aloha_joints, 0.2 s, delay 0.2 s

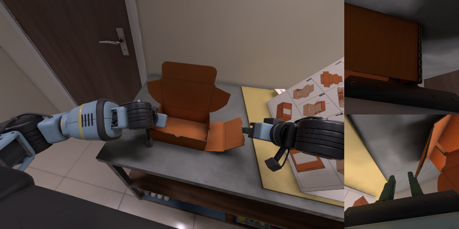R joints 134 53 -121 124 48 -45 87, 538 -188 892, 59 28 -76, -16 96 23, 31. L joints 89 41 -74 119 32 -86 72, 549 165 848, 62 1 -79, 0 100 2, 10. Torso joints 383. Base. Head 13 47. Camera 200 18 1285, 66 16 -73, 23 -97 0
[1.548, 0.714, -1.287, 2.073, 0.554, -1.499, 1.258, 0.09, 2.344, 0.927, -2.109, 2.167, 0.839, -0.789, 1.514, 0.28, 0.383, 0.000, 0.000, 0.000, 0.232, 0.821]

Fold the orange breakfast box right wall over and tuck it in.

[1.541, 0.711, -1.302, 2.074, 0.511, -1.500, 1.270, 0.07, 2.367, 0.909, -2.062, 2.118, 1.000, -0.645, 1.396, 0.76, 0.383, 0.000, 0.000, 0.000, 0.232, 0.820]
